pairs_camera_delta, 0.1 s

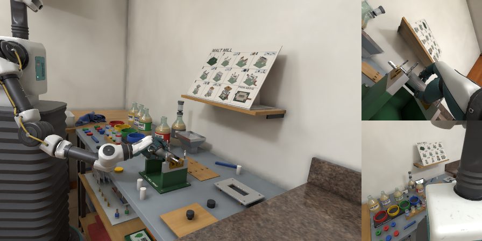R -76 136 956, 80 49 35, 45 -87 19, 25, tips 16 23 124, 24 63 126, 6 63 125, -11 43 56, -22 42 51. Base. Camera 471, 8 -97 -22

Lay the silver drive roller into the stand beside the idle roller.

position x=-1 y=+5 z=+0 rotation rx=-0.1 ry=+0.0 rz=+0.0 grip=-15 thumb thumb_x=+1 thumb_y=+34 thumb_z=-12 index index_x=-2 index_y=-17 index_z=-6 middle middle_x=+0 middle_y=-11 middle_z=-5 ring ring_x=+0 ring_y=+0 ring_z=+0 little little_x=+0 little_y=+0 little_z=+0 | base forward=+0 left=+0 turn_left=+0.0
